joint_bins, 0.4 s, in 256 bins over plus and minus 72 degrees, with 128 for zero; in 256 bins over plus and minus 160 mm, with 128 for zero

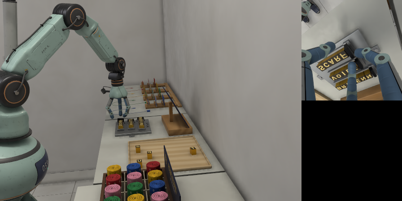R joints -47 40 93 -9 41 26, 349 403 863, 0 1 -100, 89 46 1, 38, tips 0 -43 147, 13 7 147, -19 12 147. Torso joints 268. Base. Camera 404 -1138 1326, 6 96 -25, 99 -8 -6

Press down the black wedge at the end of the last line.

128 128 128 128 128 125 62 128 132 129 126 126 128 131 126 128 128 128 128 128
